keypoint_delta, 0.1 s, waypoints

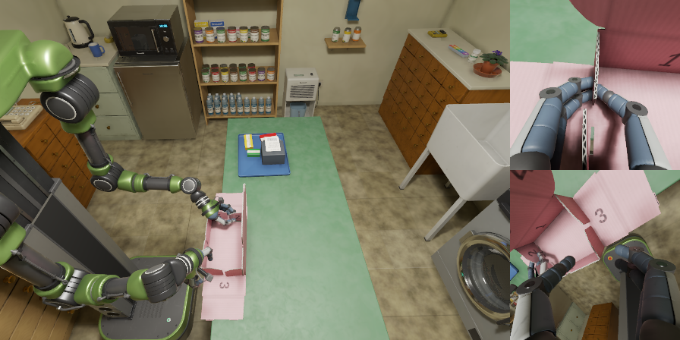R -184 881 346, 16 96 24, -48 28 -83, 57, tips 0 -38 145, 12 37 147, -12 37 147. L -109 1003 617, 76 65 -1, -1 0 -100, 0, tips 0 5 144, 12 -8 145, -12 -8 148. Base. Camera 1870, -1 74 67, 100 1 0

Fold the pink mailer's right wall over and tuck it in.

R493506455515472533530498526t500500500i500500500m500501500 L502512500500501500500501500t500473483i500520492m500526486 B501500500
